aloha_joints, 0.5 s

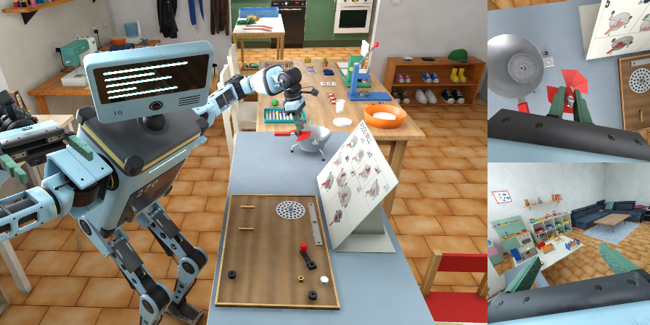R joints 92 93 19 133 84 -91 -139, 340 -418 492, 98 -13 -17, -11 -99 9, 110. L joints 106 99 -50 113 -84 95 23, 396 536 189, 25 3 -97, 14 -99 1, 17. Torso joints 303. Base. Camera 941 -700 823, -48 71 -51, 84 54 -3
[1.842, 1.728, -0.874, 1.965, -1.469, 1.667, 0.406, 0.15, 1.606, 1.615, 0.326, 2.330, 1.469, -1.591, -2.434, 1.00, 0.303, 0.000, 0.000, 0.000]

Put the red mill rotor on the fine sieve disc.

[1.785, 1.737, -0.884, 1.620, -1.579, 1.639, 0.331, 0.08, 1.606, 1.616, 0.325, 2.330, 1.469, -1.590, -2.433, 1.00, 0.303, 0.000, 0.000, 0.000]
